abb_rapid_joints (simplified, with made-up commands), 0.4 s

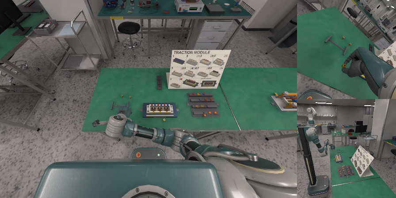R joints 19 3 -75 110 -17 -102 70, 335 157 74, 1 1 -100, 100 1 1, 3, tips 15 34 125, 16 59 126, 6 43 69, -10 41 61, -22 40 56. Torso joints 785. Base. Head 0 60. Camera 118 0 690, 50 0 -87, 0 -100 0
MoveAbsJ [19.5,2.6,-75.0,110.4,-17.2,-101.7,70.3], v10, fine, tool0;
g_MoveTo 2.5;
Set_thumb [14.9,33.9,124.8];
Set_index [16.0,59.4,126.1];
Set_middle [6.3,43.5,69.1];
Set_ring [-9.7,40.9,61.3];
Set_little [-21.6,40.2,55.7];
Set_torso [785.2];
Set_base [0.0,0.0,0.0];
Set_head [0.1,60.2];

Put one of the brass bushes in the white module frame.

MoveAbsJ [19.9,16.0,-68.4,121.8,-10.8,-99.7,66.7], v300, fine, tool0;
g_MoveTo 0.5;
Set_thumb [15.8,40.1,123.5];
Set_index [16.7,53.4,124.5];
Set_middle [6.2,43.4,68.8];
Set_ring [-9.8,41.1,61.3];
Set_little [-21.4,40.2,55.7];
Set_base [0.1,0.1,0.0];
